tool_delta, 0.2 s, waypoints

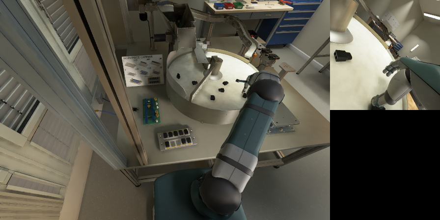R 576 652 722, 11 98 17, 53 -21 82, 70, tips 15 4 124, 24 89 125, 7 89 125. Base. Camera 919, 0 79 62, 100 0 0

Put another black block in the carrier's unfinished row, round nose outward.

R492483485505499500501t501500500i500500500m500501500 B500500500
